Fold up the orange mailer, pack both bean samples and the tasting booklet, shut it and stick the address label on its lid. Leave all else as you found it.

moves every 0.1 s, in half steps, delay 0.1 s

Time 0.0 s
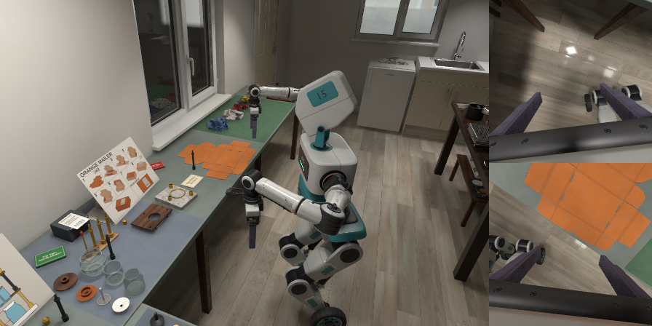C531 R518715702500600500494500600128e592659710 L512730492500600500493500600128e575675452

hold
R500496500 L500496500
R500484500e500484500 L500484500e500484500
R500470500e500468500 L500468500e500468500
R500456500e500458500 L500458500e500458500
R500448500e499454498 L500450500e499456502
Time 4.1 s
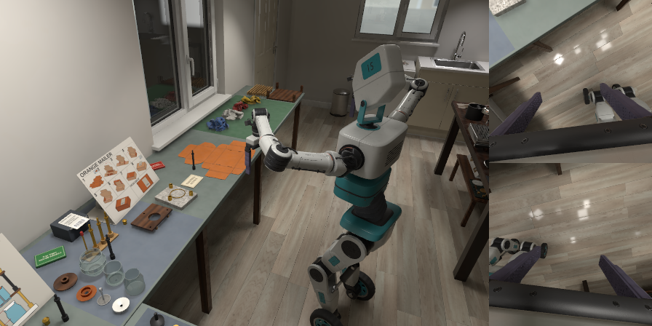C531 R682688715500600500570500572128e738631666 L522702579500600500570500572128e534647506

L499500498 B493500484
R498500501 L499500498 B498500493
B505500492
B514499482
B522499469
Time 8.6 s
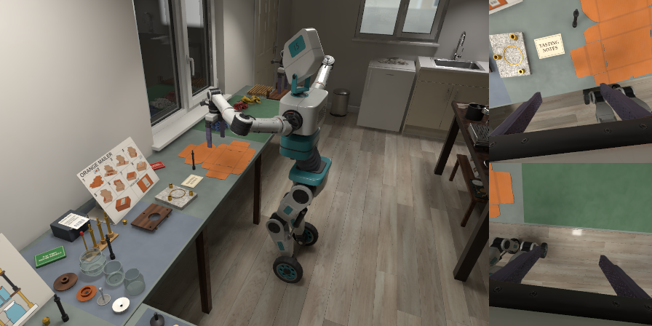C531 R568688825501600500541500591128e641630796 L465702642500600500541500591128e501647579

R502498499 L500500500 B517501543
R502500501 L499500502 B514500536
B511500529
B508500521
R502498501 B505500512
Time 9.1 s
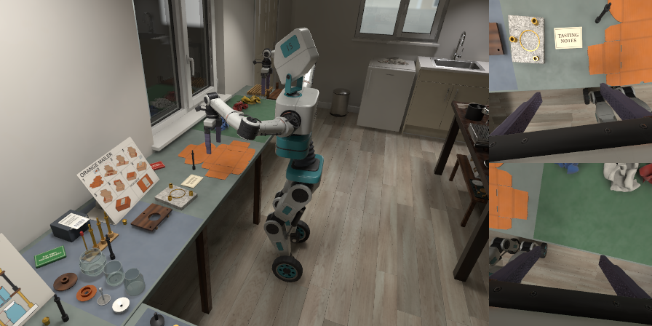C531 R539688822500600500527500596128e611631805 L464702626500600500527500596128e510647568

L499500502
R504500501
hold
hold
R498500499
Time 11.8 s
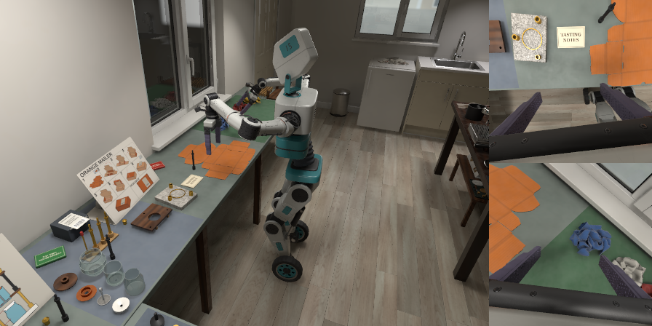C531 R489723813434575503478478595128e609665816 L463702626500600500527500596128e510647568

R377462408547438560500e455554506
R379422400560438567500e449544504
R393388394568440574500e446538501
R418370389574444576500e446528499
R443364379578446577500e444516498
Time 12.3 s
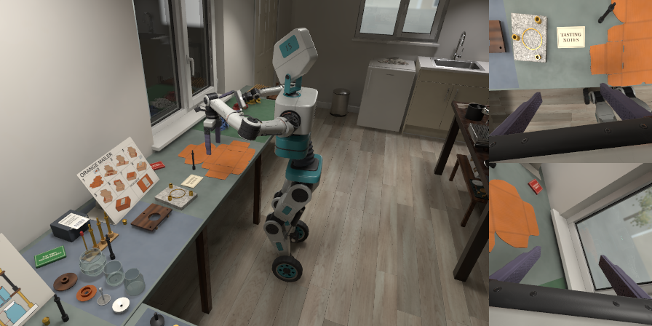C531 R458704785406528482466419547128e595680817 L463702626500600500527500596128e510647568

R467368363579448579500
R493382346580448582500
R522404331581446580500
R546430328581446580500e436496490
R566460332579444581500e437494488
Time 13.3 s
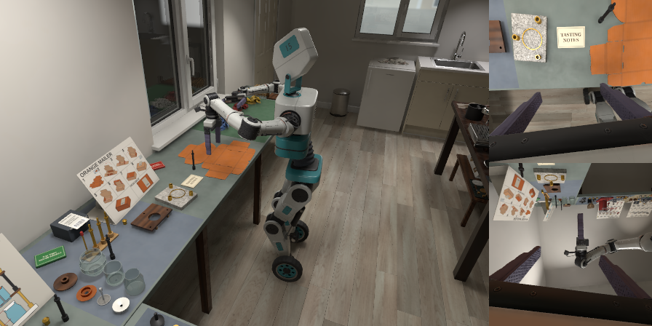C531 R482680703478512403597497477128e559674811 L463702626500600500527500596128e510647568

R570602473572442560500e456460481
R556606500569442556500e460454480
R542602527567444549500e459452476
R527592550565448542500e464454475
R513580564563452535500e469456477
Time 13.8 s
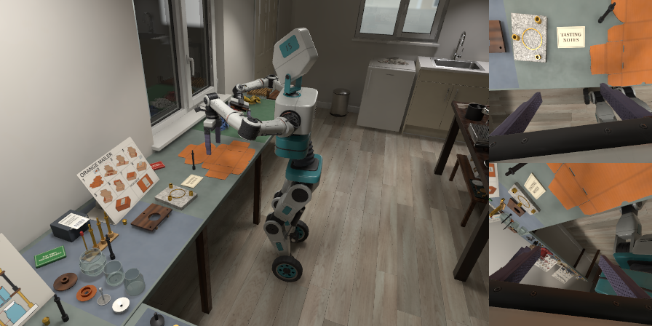C531 R497708705506567426580541543128e549663805 L463702626500600500527500596128e510647568

R502566573560454530500e473460478
R494552579555460526500e478460477
R487536582552464521500e481458478
R483522579547470518500
R481512572542474514500
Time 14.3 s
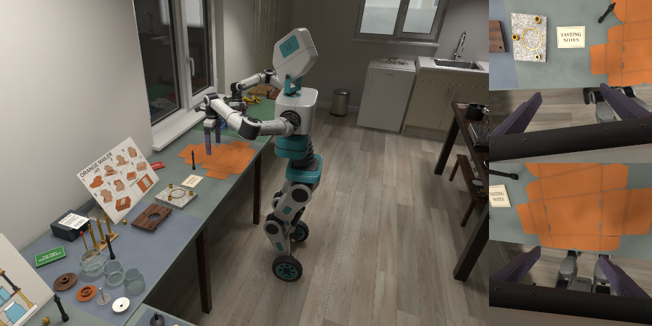C531 R495720725507594467549526583128e544654800 L463702626500600500527500596128e510647568

R481506565536478511500
R482500555531482509500
R486496542525488507500
R491494531517492505500
R494498519512494503500
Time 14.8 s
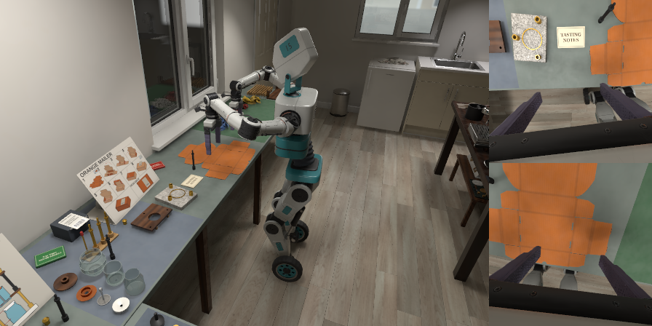C531 R490721740501600496533503594128e542648797 L463702626500600500527500596128e510647568

R497500510
hold
hold
R495504494498500499474 L503504505500500500486
R472526475492500500500 L523522529
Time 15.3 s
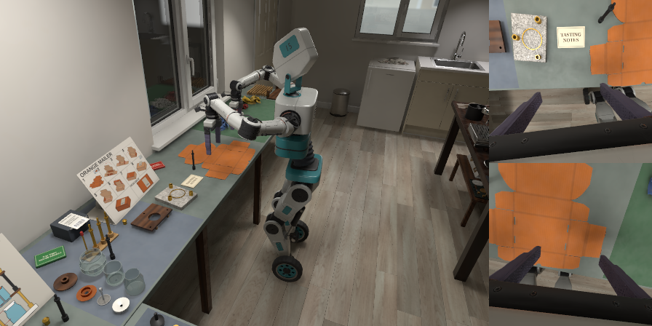C531 R489721742500600499531501595128e541647796 L464703626500600500526500596128e509647568

R444550455484498499460 L545542555499502498471
R432562447479498500460 L552552565
R430562446477498500460e456546464 L553552568501500498460
R433562445477498500460 L553550568501500498480
R433562445477500502460 L554552566501502498484e470492539
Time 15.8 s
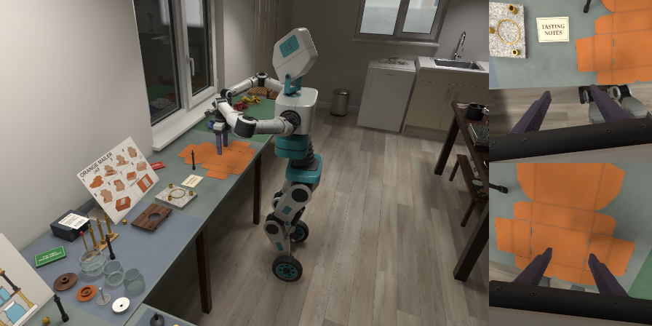C531 R472737728502598481529518594059e529660786 L477716643501600499527501596085e503647574

R431562444479500502464 L553552568501502496500e468490545
R433562445479500502460 L553550568501502496486
R436566448479500502500 L554550566
R444572457481498501500 L553552568501500498486
R464578473489500503500 L553552568501502496500
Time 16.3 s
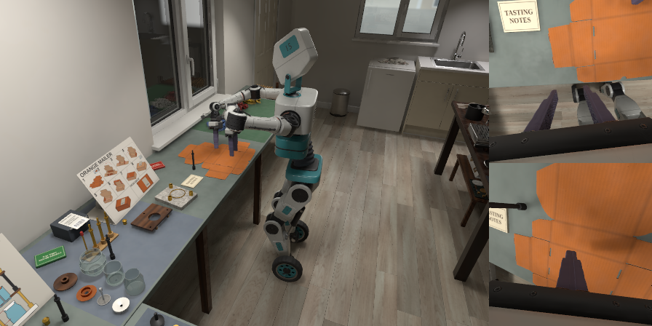C531 R457753715503593464529534589000e521674774 L490729660503600498528501596047e495646586

R484580489 L553550568501502496486
R496566499 L553550568e469510585
R500544500499500502500 L553550568502502499485
R499528502 L553550568
L549554566501500498487
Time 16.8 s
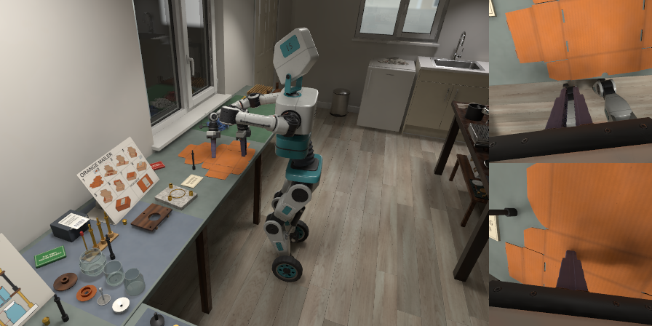C531 R453766712502592460528538588000e520685765 L506743679505600498530501595014e485649610

L546558563501500496500
L542564558501502496500
L525578536e500546565
L508586515
L499556504
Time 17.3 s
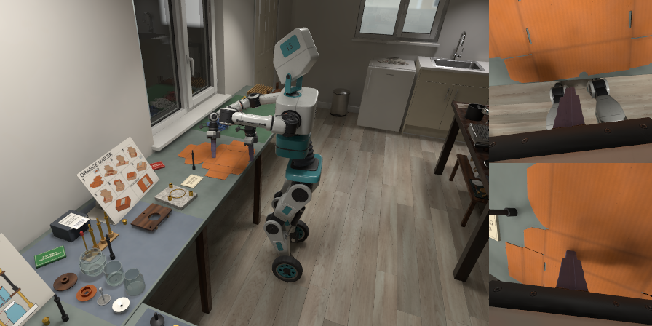C531 R453766712502591460528538588000e520685765 L516762693507600497531501595000e482660633

hold
L496502501
hold
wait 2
L496500501
L494500500
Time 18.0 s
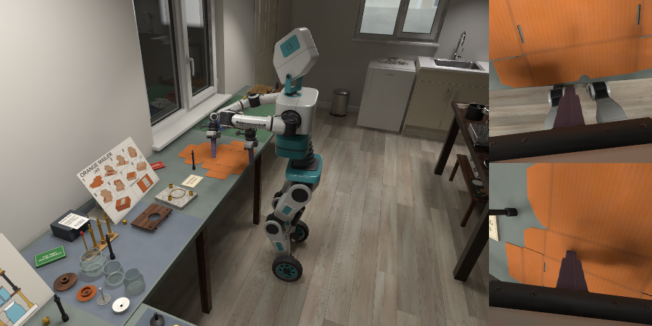C531 R453766712502592460528538588000e520685765 L516766693507600498531500595000e482665635

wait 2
L498502501
hold
L496506501
R500524500 L491512502
R502522501 L486512504
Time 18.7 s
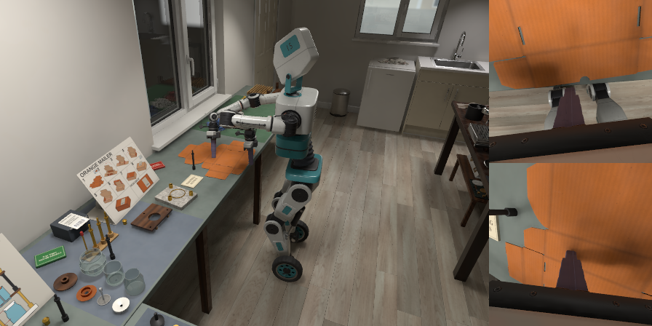C531 R453766712502592460528538588000e520685765 L515767693507600498531500595000e482665634

R504522499 L481508507
R507522498 L474506509
R511522497 L470506510
R514522496 L472506509
L477506508
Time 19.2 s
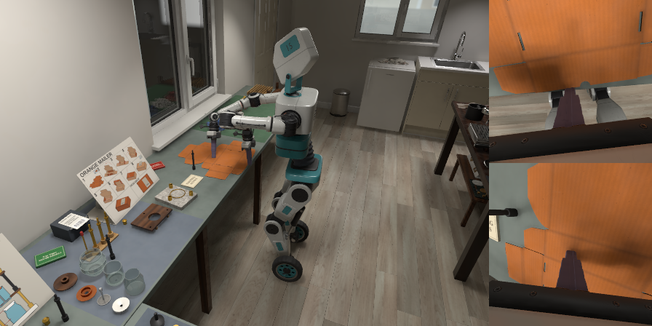C531 R453766712500592460528538588000e520685767 L513767694509600497531500595000e482666634

L477504508
L477498508
L477488508502500509500
L477476508505500512500
L477464508508498517500
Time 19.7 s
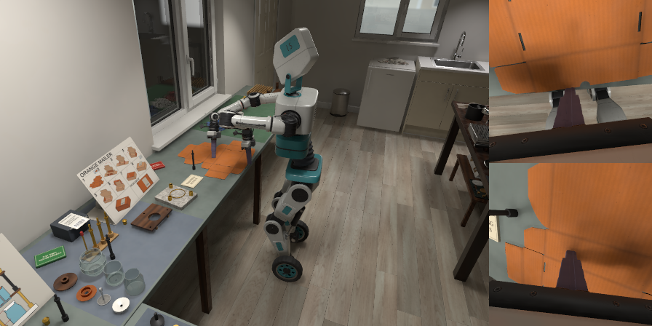C531 R453766712499592460528538588000e520685767 L513765694507600497531500595000e482664634

L474456509510498522500
L470450510516498523500
L465444513522498523500
L460440515525498522500
R514522496 L453438520527496520500e507458454
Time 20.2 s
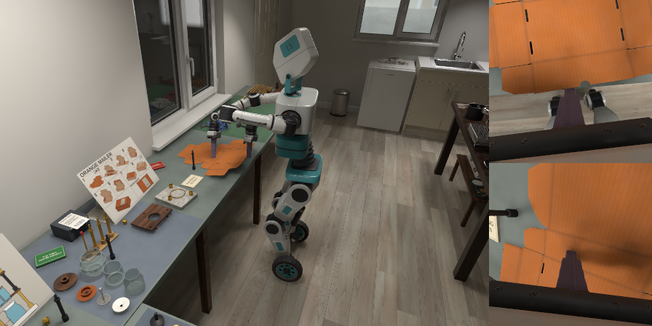C531 R453766712499592460528538588000e520685767 L510753695492599510531493595000e482656630

L443436523525496522500
R513522498 L439436522517496521500
R511522497 L433434524511496520500
L423432528508496517500
L416434530505498512500
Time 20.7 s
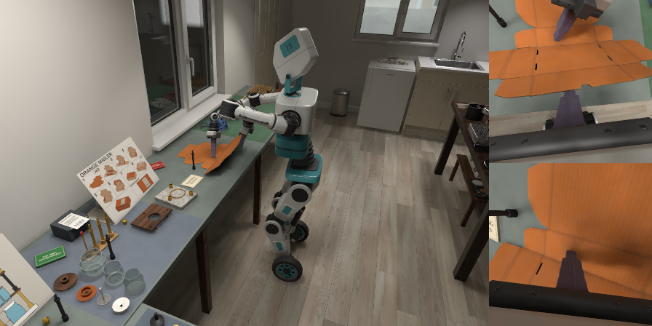C531 R453766712499592460528538588000e520685767 L494733701473593526530483594000e485643619

L414444529
L433460522
L466482509
hold
hold
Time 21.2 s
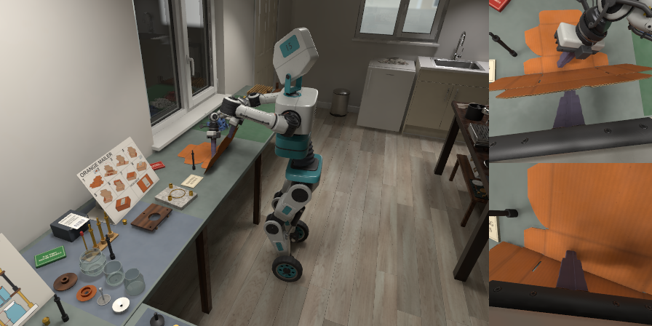C531 R453766712500592460528538588000e520685767 L481724706472592526531483594000e486641617

hold
R511522497
hold
L499502502
hold
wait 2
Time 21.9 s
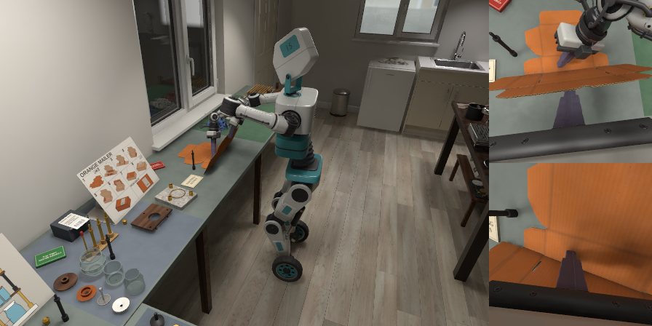C531 R453766712500592460528538588000e520685767 L481724706471592526530483594000e486641617

L535522487e501496502
L570542474499500496500
L579556473498500493500
R511518497 L572564475496502491500
R516494501501500496500 L562570479495502488500
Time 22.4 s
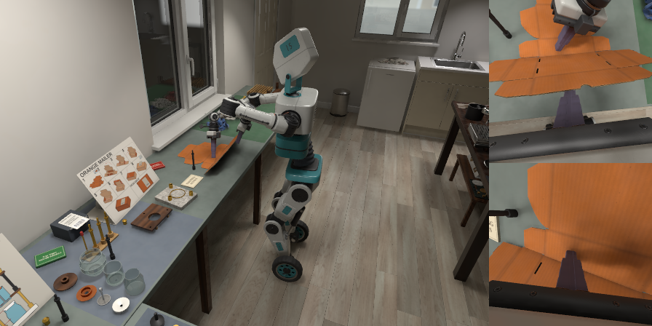C531 R453766712500592460528538588000e520685767 L495734701474593526530482594000e486642618

R524470503504500499500 L556572481495502488500
R537460509507504506500 L548572485496502491500
R550462514509506513500 L539568486e491542524
R557470519508508517500 L523542492
R556476516508508515500e538454561 L509514496501500498500
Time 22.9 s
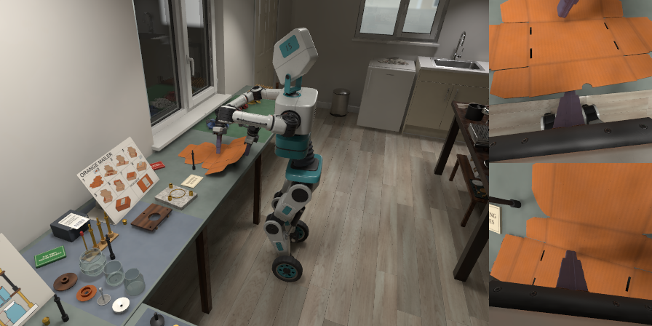C531 R464758715489594467529535589000e527675784 L508753697482595523530483594000e482655625

R545504511505504510500e523474534
R532534505502502507500 L498502499
R518540501501502502500 L498512499
R509528498 L500520500
R504526499 L498524501
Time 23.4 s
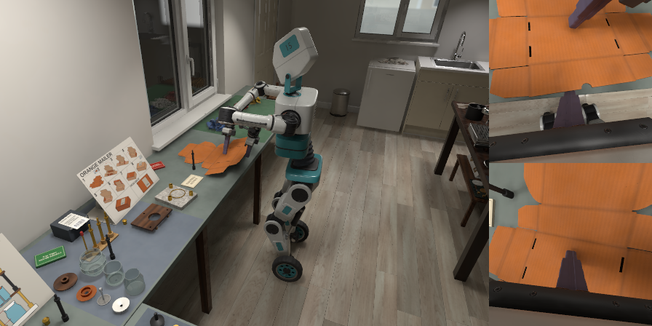C531 R471762717482594470529534589000e531673789 L509755696483596524530482594000e482657625

R506532500 L493524504
R506536500 L486522506
R506538500 L479518507
L476504510
L472486509
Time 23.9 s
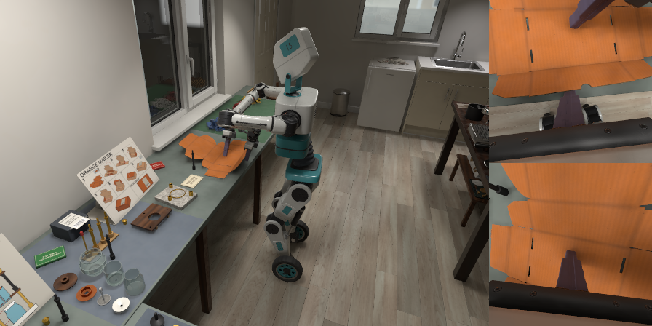C531 R472766717482593469529535589000e531675789 L507761697483596523530483594000e482661626

L459474505501500504500
L444472500502498509500
L440476506505498512500
L442484512506496516500
L443496517505496518500
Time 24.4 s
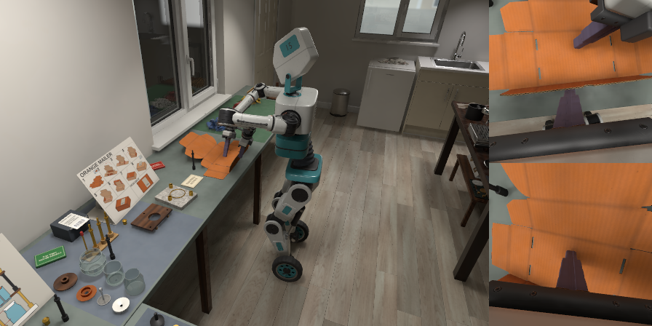C531 R471766717481593470529535589000e531675789 L496755698477594525531482594000e482657622

R506514500 L447508518506496516500
R506512500 L456518514506496516500
R506508500 L466524511504498514500e498518514
R506504500 L472530509
R506502500 L479530507
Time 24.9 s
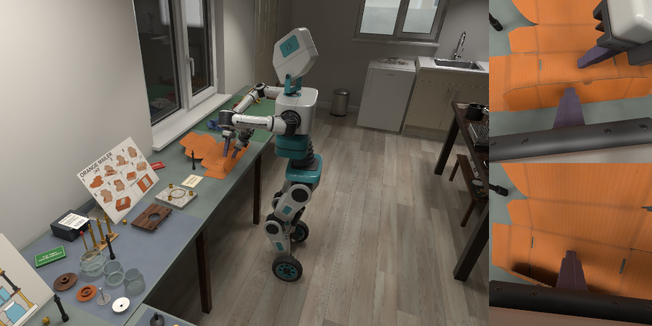C531 R471766717482593470529535589000e531675789 L485759701464589528531482594000e482660624

R506502500 L484532504
R502502501 L487536502
R498500501 L489536501
L492536500
hold
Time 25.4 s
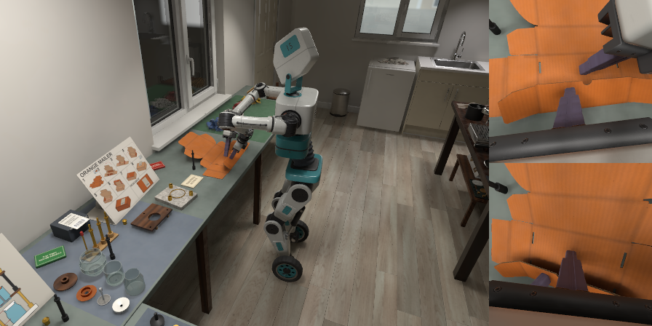C531 R473766717483594470529534589000e531675789 L482761703461587529531482593000e481663625

L499534496497500495500
hold
L499532496
hold
hold
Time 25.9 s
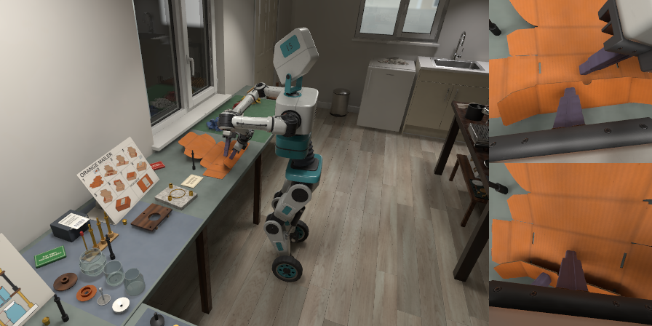C531 R473766717483594470529534589000e531675789 L482761703460587530531482593000e481663625

R496504501
hold
hold
hold
hold
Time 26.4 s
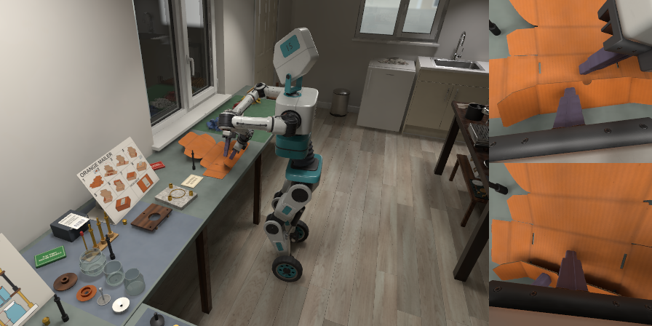C531 R472766717483594470529534589000e531675788 L482761703461587530531482593000e481663625

hold
hold
hold
hold
hold
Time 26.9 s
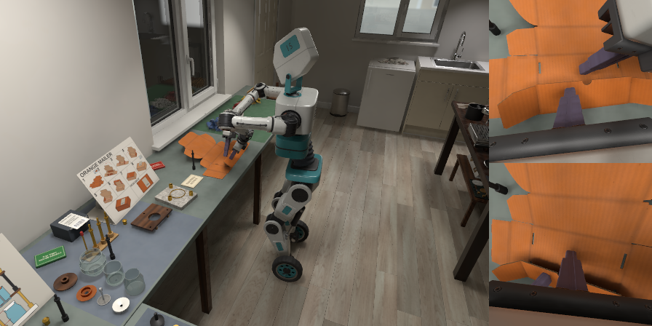C531 R472766717483594470529534589000e531675788 L482761703461587530531482593000e481663625

hold
hold
R500456508
R501412517500500500510
R501406525497504497506
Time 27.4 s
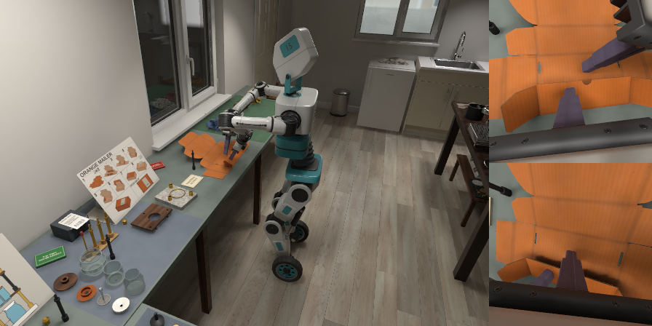C531 R472759718482594470529534589000e532673790 L482762703461587530531482593000e481664625

R499426531495508494513e526462526
R495454530490516491500e521480521
R492478527483526487523e523498521
R492494529481530486500
R491496531481530486531
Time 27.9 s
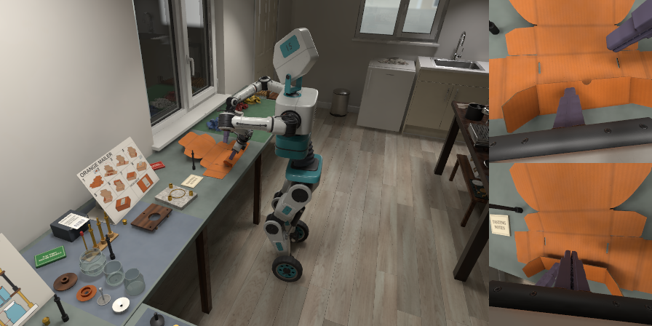C531 R472744726484592464545540580002e538665797 L482762703462587530531482593000e481664625

R488498534481530486500
R488498534481530486540
R488498534481530486538
R488498534481530486526
R488498534481530486500
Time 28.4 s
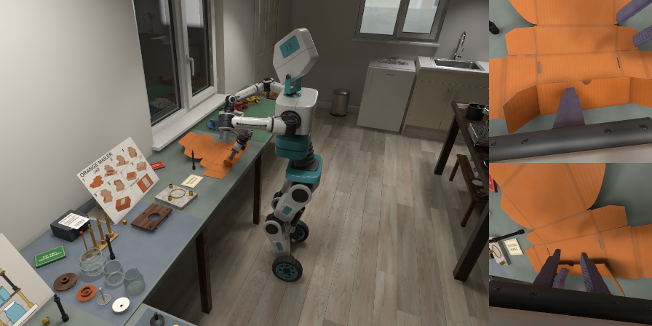C531 R469743736483586451573544552053e545670803 L482762703462587530531482593000e481664625

R488498534483530487510
R486498535483530487500
R486496533481530486510
R486496535481532486500
R487498536483530487510
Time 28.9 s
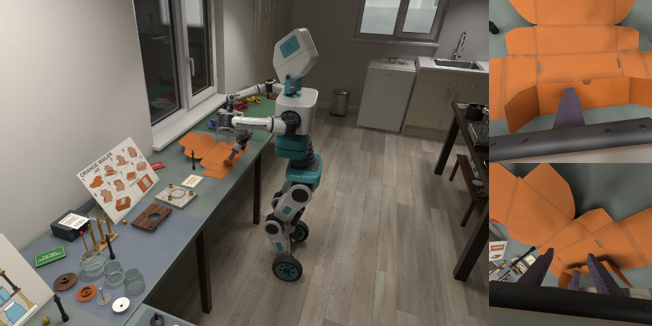C531 R466742744479579443588540524073e549673805 L482762703462588530531482593000e481664625

R486498535483530487500
R486498533481530486510
R487498536481530486500
R485496537481530486510
R486496535483530487500e515502506
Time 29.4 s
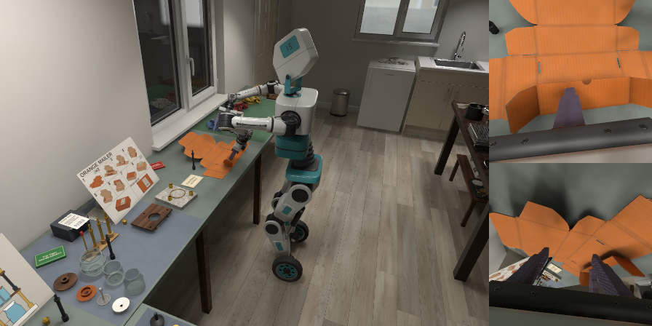C531 R462740754472572437595529491102e553676808 L482762703462588530531482593000e481664625

R486498535483530487511e513500506
R486500533482530489500e515504506
R485502529481530486510e515506504
R485506525481530486500e512508503
R484512520483530487500
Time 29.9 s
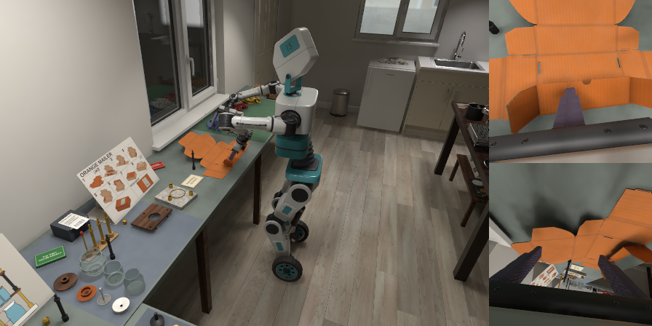C531 R458740763461564434590510457124e557677809 L481763703462588530531482593000e481664625

R480524513483530487500
R474536503481530486500
R470550487481530486500
R467560476482530489500
R464560465488522492500
